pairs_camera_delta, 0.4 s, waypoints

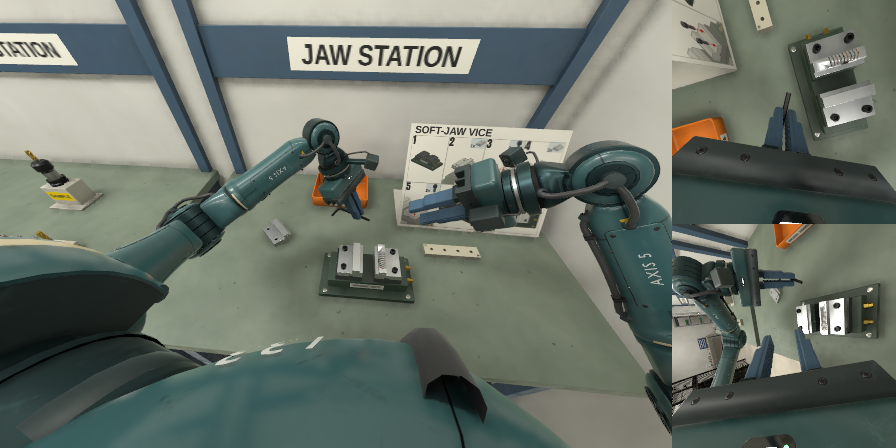R 150 -20 392, -70 18 69, 68 49 55, 31. L 54 -28 565, 41 69 59, -54 71 -46, 6. Base. Head 20 46. Camera 521, 0 -69 -72

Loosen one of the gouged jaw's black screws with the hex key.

R: position x=-3 y=+1 z=+3 rotation rx=-0.1 ry=+0.1 rz=+0.0 | L: position x=+4 y=+17 z=-55 rotation rx=+9.6 ry=+26.7 rz=+16.0 grip=-5
